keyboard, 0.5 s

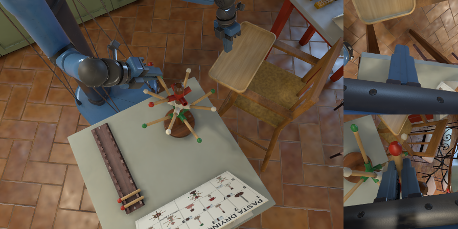R -71 731 439, 67 65 36, 62 -75 22, 10. L 201 881 642, 19 95 -23, 58 -30 -76, 0. Base. Camera 1859, -3 93 38, 100 3 0

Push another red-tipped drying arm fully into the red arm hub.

R> d25 f25 w31 i5 e3 j8 x3
